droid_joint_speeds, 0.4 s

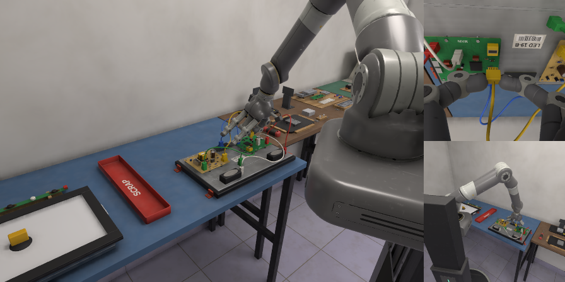R joints 73 55 23 100 -31 20 -106, 442 -479 917, 26 -9 -96, 45 89 4, 13, tips 0 -21 157, 30 126 155, 0 16 159, -30 126 156. Torso joints 917. Base. Camera 145 576 1447, 36 -81 -46, -91 -42 3

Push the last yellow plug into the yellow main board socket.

[-0.05, 0.15, -0.06, -0.09, -0.01, -0.09, 0.04, 1.00, 0.000, 0.000, 0.000, 0.000, 0.000, 0.000, 0.000, 0.000, 0.000, 0.000, 0.000, 0.000, 0.000, 0.000, 0.000, 0.000]
